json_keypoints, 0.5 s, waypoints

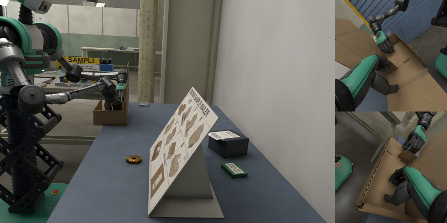R 450 -52 817, 1 -1 -100, 8 100 -1, 41, tips 15 17 125, 21 75 125, 4 72 125, -12 72 122, -27 74 109. L 462 179 842, 1 -30 -95, -4 95 -30, 55, tips 15 -12 124, 22 -81 125, 4 -81 125, -13 -82 122, -28 -84 109. Base. Camera 660 -1420 1232, 6 96 -26, 100 -5 6
{"right": {"points": [448.6, -50.9, 937.4, 447.4, -82.1, 817.6, 452.4, -21.2, 817.2], "thumb": [15.1, 17.2, 124.7], "index": [20.7, 74.6, 125.0], "middle": [3.5, 72.2, 124.9], "ring": [-12.3, 72.4, 121.6], "little": [-27.1, 74.1, 109.3]}, "left": {"points": [460.5, 214.4, 956.5, 460.5, 214.1, 830.8, 463.3, 142.9, 853.2], "thumb": [14.8, -11.7, 124.3], "index": [21.5, -81.4, 125.3], "middle": [4.0, -81.2, 125.0], "ring": [-12.5, -82.5, 121.8], "little": [-27.6, -84.3, 109.3]}, "base": [0.0, 0.0, 0.000]}

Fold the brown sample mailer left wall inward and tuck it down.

{"right": {"points": [448.5, -54.5, 923.4, 447.2, -77.6, 803.5, 450.7, -32.9, 803.3], "thumb": [14.2, 26.5, 124.1], "index": [21.7, 68.2, 125.7], "middle": [3.8, 72.8, 125.7], "little": [-27.2, 74.6, 109.3]}, "left": {"points": [456.3, 143.0, 955.0, 455.7, 142.9, 829.3, 458.0, 71.1, 851.9], "thumb": [14.8, -11.5, 124.3], "index": [21.1, -81.8, 125.3], "middle": [4.1, -82.0, 125.0], "ring": [-12.5, -82.5, 121.0], "little": [-27.3, -84.2, 108.7]}, "base": [0.4, 0.0, 0.000]}
